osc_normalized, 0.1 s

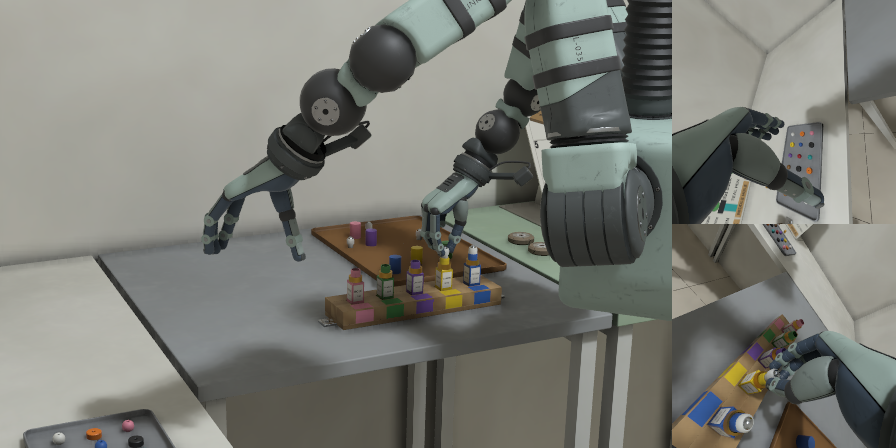R 376 -261 899, 0 -1 -100, 69 73 -1, 4, tips 12 30 104, 20 50 106, 4 44 105, -8 34 52. L 433 288 1053, 0 0 -100, -100 0 0, 81, tips 13 10 103, 18 -89 104, 3 -89 105, -11 -90 102. Base. Camera -109 1373 1444, 36 -89 -29, -92 -38 0

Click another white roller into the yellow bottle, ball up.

[-0.001, 0.003, 0.014, 0.000, 0.000, 0.000, 1.00, 0.000, 0.000, 0.000, 0.000, 0.000, 0.000, 0.000, 0.000, 0.000, 0.000, 0.000, 0.000, 0.000, 0.000, 0.000, 0.000, 0.000, 0.000, -1.00, 0.000, 0.000, 0.000, 0.000, 0.000, 0.000, 0.000, 0.000, 0.000, 0.000, 0.000, 0.000, 0.000, 0.000, 0.000]
